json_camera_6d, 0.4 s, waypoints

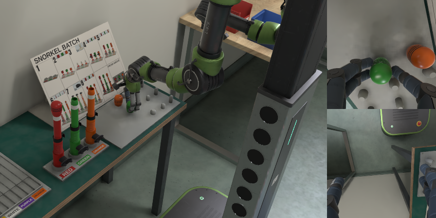R 186 -241 2022, -10 78 61, -59 44 -67, 126, tips 0 -75 146, 12 74 147, -12 74 147. L -134 -17 1916, -10 78 62, -42 -60 68, 30, tips 0 25 146, 12 -23 147, -12 -23 147. Base. Camera 1984, 10 -78 -62
{"right": {"position": [0.186, -0.241, 2.022], "rotation": [0.797, 0.434, -0.420, -0.595, 0.443, -0.671], "gripper": 0.126, "thumb": [0.000, -0.075, 0.146], "index": [0.012, 0.074, 0.147], "middle": [-0.012, 0.074, 0.147]}, "left": {"position": [-0.134, -0.017, 1.916], "rotation": [-0.902, 0.189, -0.388, -0.419, -0.600, 0.682], "gripper": 0.030, "thumb": [0.000, 0.025, 0.146], "index": [0.012, -0.023, 0.147], "middle": [-0.012, -0.023, 0.147]}, "base": [0.000, 0.000, 0.000]}

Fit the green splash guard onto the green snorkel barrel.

{"right": {"position": [0.186, -0.241, 2.022], "rotation": [0.797, 0.434, -0.420, -0.595, 0.444, -0.670], "gripper": 0.126, "thumb": [0.000, -0.075, 0.146], "index": [0.012, 0.074, 0.147], "middle": [-0.012, 0.074, 0.147]}, "left": {"position": [-0.156, -0.051, 1.833], "rotation": [-0.913, 0.170, -0.371, -0.394, -0.598, 0.698], "gripper": 0.013, "thumb": [0.000, 0.008, 0.140], "index": [0.012, -0.013, 0.143], "middle": [-0.012, -0.011, 0.143]}, "base": [0.000, 0.000, 0.000]}
